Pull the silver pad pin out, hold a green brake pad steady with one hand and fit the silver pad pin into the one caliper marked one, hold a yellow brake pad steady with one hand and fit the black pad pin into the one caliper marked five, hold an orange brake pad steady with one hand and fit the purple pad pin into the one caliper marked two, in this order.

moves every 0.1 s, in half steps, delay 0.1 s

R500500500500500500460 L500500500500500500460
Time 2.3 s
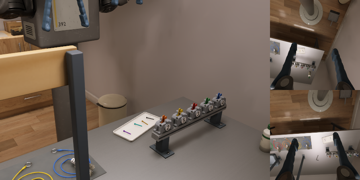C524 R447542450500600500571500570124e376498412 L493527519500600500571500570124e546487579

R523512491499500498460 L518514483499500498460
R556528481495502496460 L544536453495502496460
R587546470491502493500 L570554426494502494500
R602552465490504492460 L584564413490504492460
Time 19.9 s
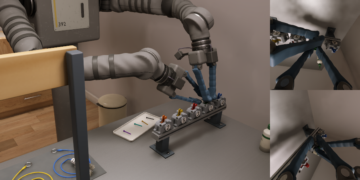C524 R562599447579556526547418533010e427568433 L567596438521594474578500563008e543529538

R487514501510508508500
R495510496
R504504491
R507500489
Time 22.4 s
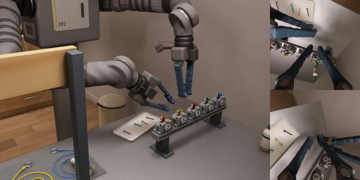C524 R533609451567561543554421529016e408571424 L546598448508599489563503578016e544526539

R414526504511482510500e449508488 L418576514520468530500
R416526503509482511500e450508490 L418574514519468528500
R418524502508482509500 L419574513521470527500
R428522501507484508500 L432562510516476523500
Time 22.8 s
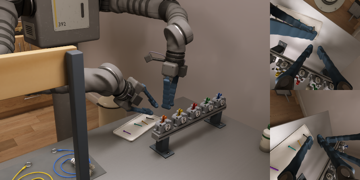C524 R519613452558562552556422530016e398573422 L532611450493600501546503589016e540533533

R445518502506488506500 L447548508513480518500
R469510502505492504500 L468528505
R485504502 L486514504503494505500
hold
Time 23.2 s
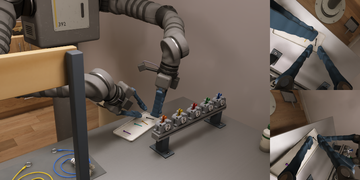C524 R510616452553562558556423531016e392573421 L523619451483598507536500593016e536540529

L500500500
hold
R504502502500500500484 L500500500500500500492
R520504514500498500500 L501502502
R534508526500496500500 L501504502500498500500
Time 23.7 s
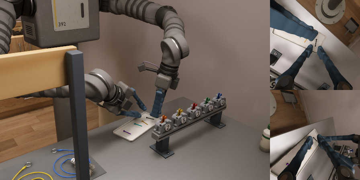C524 R510616452552562558556423531016e392573421 L523619451482598506536500593016e536541530

R536512530 L499506503
R526516529 L498506501500498500500
R513518518 L498506501
R505518509 L498506501
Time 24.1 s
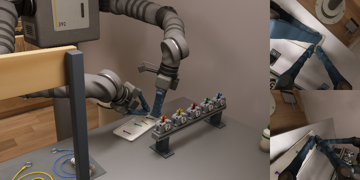C524 R515618456551562559556423532000e398574423 L523620452482598506535500594007e536541530

R501516502 L498506501
R500514500 L497504502
R498510501 L497502502
R498506501 L496502500
